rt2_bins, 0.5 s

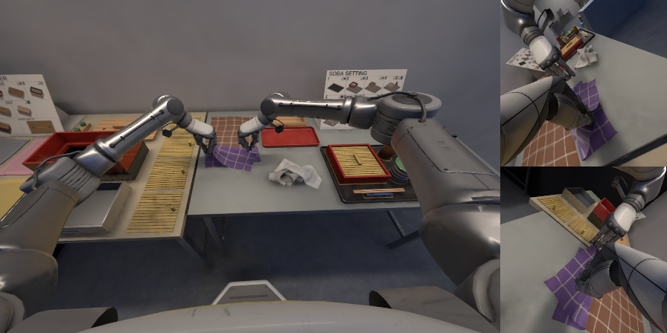R 683 -25 920, 5 0 -100, 0 100 0, 0, tips 17 43 134, 25 53 135, 6 54 135, -12 55 131. L 682 149 919, 5 0 -100, 0 100 0, 0, tips 17 -42 135, 24 -55 136, 7 -53 136, -11 -51 132. Base. Head -3 50. Camera 134 -3 1452, 64 -3 -77, -5 -100 0

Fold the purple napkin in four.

0 124 132 121 128 129 116 176 125 109 129 130 146 130 128 144 128 128 142 128 126 128 125 128 128 128 255 128 128 128 128 128 128 128 128 128 128 128 128 128 128 128 128 128
